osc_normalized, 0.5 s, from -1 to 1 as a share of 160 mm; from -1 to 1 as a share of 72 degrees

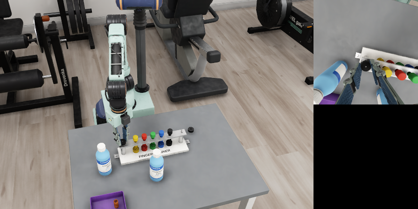R 406 -65 1008, 0 0 -100, -48 88 0, 27. Base. Camera 1325 -162 2034, -72 20 -67, 26 97 1

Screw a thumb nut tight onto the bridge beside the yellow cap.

[0.004, -0.003, -0.001, 0.001, 0.003, -0.824, 0.75, 0.000, 0.000, 0.000]
